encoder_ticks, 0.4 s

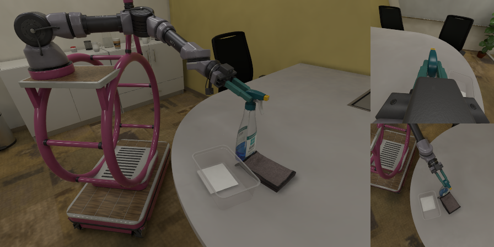R joints -120 89 -72 78 -12 -8 99, 431 758 247, 61 73 -31, 76 -65 -1, 21. Camera 1045 665 515, -84 -16 -51, -16 99 -5
684,3060,1227,2938,1912,1954,3179,21

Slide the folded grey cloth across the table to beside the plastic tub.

762,3068,1234,2828,1897,1988,3156,0
